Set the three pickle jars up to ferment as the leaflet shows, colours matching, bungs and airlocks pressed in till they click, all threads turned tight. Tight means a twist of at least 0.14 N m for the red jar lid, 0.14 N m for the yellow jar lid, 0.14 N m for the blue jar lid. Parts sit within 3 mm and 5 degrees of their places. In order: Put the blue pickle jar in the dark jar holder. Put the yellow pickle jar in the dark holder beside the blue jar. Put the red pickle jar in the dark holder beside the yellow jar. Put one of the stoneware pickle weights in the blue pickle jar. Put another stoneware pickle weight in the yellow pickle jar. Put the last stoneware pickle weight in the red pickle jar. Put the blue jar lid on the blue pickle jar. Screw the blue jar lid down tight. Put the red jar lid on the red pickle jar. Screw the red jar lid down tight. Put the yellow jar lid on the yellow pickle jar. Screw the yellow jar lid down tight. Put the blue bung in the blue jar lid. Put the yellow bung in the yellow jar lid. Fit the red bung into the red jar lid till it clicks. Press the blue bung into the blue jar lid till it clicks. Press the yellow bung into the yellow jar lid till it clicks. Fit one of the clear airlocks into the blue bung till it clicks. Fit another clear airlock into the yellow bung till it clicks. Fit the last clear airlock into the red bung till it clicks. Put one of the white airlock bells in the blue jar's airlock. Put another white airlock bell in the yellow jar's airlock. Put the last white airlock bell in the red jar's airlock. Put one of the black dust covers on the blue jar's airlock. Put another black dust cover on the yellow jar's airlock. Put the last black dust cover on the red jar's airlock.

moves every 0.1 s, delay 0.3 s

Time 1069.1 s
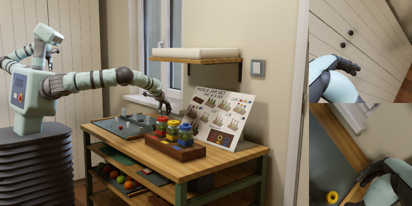C511 R512607699499600499571501570038t513514604i520565605m506564605e460539620 L317545792500600499526499403081t513510603i518411604m503410605e255532759

hold
hold
hold
hold
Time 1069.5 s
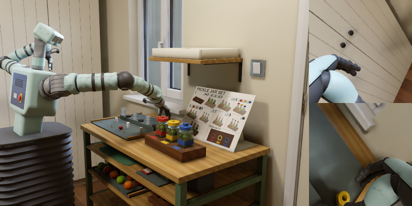C511 R511615701500600500570501571038t513514604i520565605m506564605e461545624 L317545792500600500526499403081t513510603i518411604m503410605e255532759

R500499498
hold
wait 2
R500504499500498500500
R500509498500497500500
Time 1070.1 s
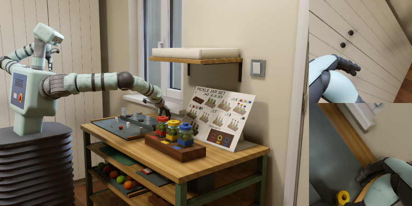C511 R512615700500600500570500571038t513514604i520565605m506564605e461545624 L317545792500600500526499403081t513510603i518411604m503410605e255532759

R499513498500497500500
R499514499
R499512500
R499509500t500502500i500497500m500498500
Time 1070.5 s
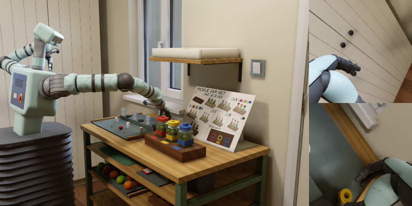C511 R512618700500600499568501573038t513514604i520565605m506564605e461547624 L317545792501600500526499403081t513510603i518411604m503410605e255532759

R499504499t500507500i500492500m500492500
Rt500511500i500488500m500488500
Rt500511500i500492500m500490500
Rt500503500i500494500m500495500
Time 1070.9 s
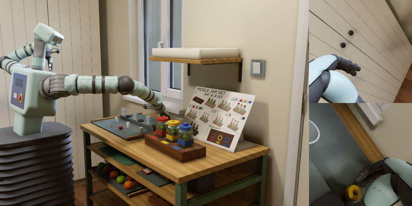C511 R512624700500600499567501574036t513515604i520563605m506563605e461550625 L317545792500600500526499403081t513510603i518411604m503410605e255532759

Ri500498499m500499499
Rt501507498i500496498m500497498
Rt502514496i499494498m499494497
Rt502516495i499493498
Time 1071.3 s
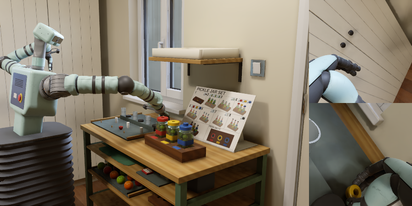C511 R512624700500600499567501574020t512521605i520554606m506554606e461551625 L317545792500600500526499403081t513510603i518411604m503410605e255532759

Ri499492498m499493497
Rm500492498
Rt501514496
hold
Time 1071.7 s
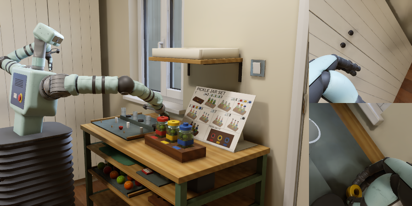C511 R512624700500600499567501574017t513524604i520553605m505554605e461551625 L317545792500600500526499403081t513510603i518411604m503410605e255532759

R499497499
R499491499
R499482498
R500471495501502500500
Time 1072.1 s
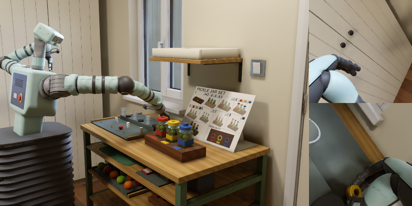C511 R512624700500600499567501574017t513523604i520553605m505553605e461551625 L317545792500600500526499403081t513510603i518411604m503410605e255532759

R500462491501504500500
R501456482500509500500e497470484
R502452471499515500500
R503457459500520500500
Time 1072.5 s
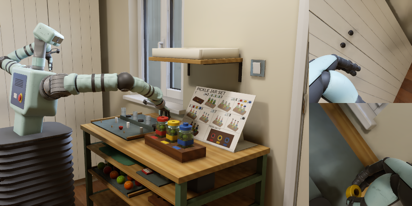C511 R512614699500600500569500572017t513523604i520553605m505553605e461546623 L317545792500600499526499403081t513510603i518411604m503410605e255532759

R505465449500524500500
R506474442499527501500
R506481439499529501500
R506484439500530501500
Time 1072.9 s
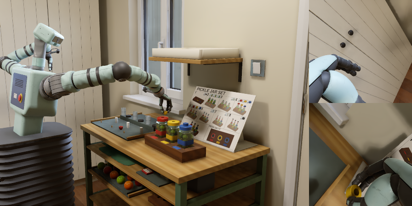C511 R513595685501600501585499553017t513523604i520553605m505553605e458533611 L317545792500600499526499403081t513510603i518411604m503410605e255532759

R507486439500530500500
R506487439499529500500
R506487438499527501500
R506489439499523501500
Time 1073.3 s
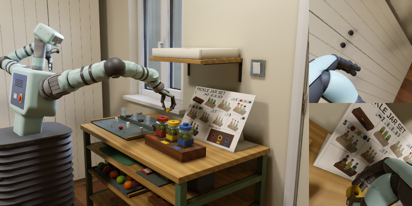C511 R516587658500600501599500512017t513524604i520553605m505553605e453527595 L317545792500600500526499403081t513510603i518411604m503410605e255532759

R506493441499518500500
R505498449499512500500
R503503459499507500500
R502509474499504500500
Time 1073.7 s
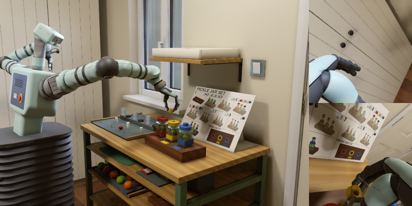C511 R519582632500600501597500474017t513524604i520553605m505553605e447526584 L317545792500600500526499403081t513510603i518411604m503410605e255532759

R501512488
R500507496
hold
hold
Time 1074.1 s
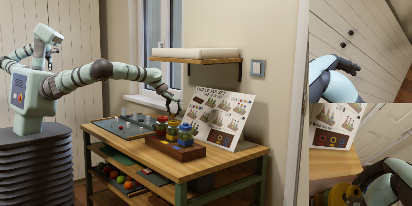C511 R520585616500600500594500465017t513524604i520553605m505553605e442528576 L317545791500600500526500403081t513510603i518411604m503410605e255532759

hold
hold
hold
hold
R498498500
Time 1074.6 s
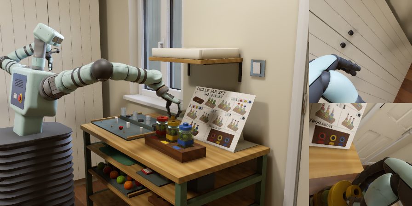C511 R521587616500600500594500465017t513524604i520553605m505553605e442528576 L317545792500600500526499403081t513510603i518411604m503410605e255532759

R498498500
Rm500492496
hold
R499499500499500500500
R500499500497500501500
R500500500495500502500
